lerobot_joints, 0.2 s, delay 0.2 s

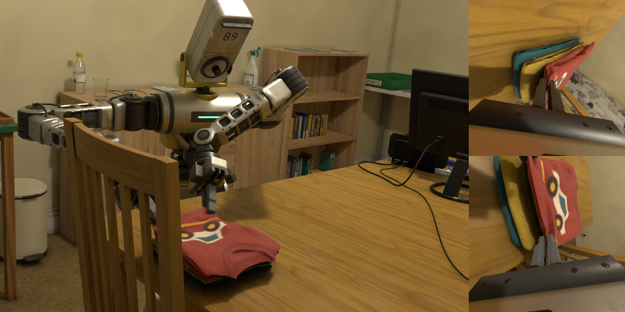R joints 87 73 -89 104 -84 40 -89, 540 -277 830, 61 45 -65, 62 24 74, 5. L joints 119 -10 -120 96 -124 58 45, 492 -136 830, 77 -21 -60, 64 25 73, 6. Torso joints 225. Base. Camera 1672 -626 1302, -88 40 -25, 40 91 8
{"right_j1.pos": 87.4, "right_j2.pos": 73.1, "right_j3.pos": -89.3, "right_j4.pos": 103.7, "right_j5.pos": -83.9, "right_j6.pos": 39.6, "right_j7.pos": -89.1, "right_grip.pos": 4, "left_j1.pos": 118.6, "left_j2.pos": -10.3, "left_j3.pos": -120.1, "left_j4.pos": 95.7, "left_j5.pos": -123.6, "left_j6.pos": 58.0, "left_j7.pos": 44.8, "left_grip.pos": 6, "t1.pos": 225.5, "forward.pos": 0.0, "left.pos": 0.0, "turn_left.pos": 0.0}

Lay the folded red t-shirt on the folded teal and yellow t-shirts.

{"right_j1.pos": 87.0, "right_j2.pos": 74.0, "right_j3.pos": -89.3, "right_j4.pos": 104.7, "right_j5.pos": -83.5, "right_j6.pos": 40.2, "right_j7.pos": -89.6, "right_grip.pos": 0, "left_j1.pos": 118.4, "left_j2.pos": -11.1, "left_j3.pos": -119.9, "left_j4.pos": 96.9, "left_j5.pos": -124.2, "left_j6.pos": 59.7, "left_j7.pos": 46.8, "left_grip.pos": 6, "t1.pos": 225.5, "forward.pos": 0.0, "left.pos": 0.1, "turn_left.pos": 0.0}
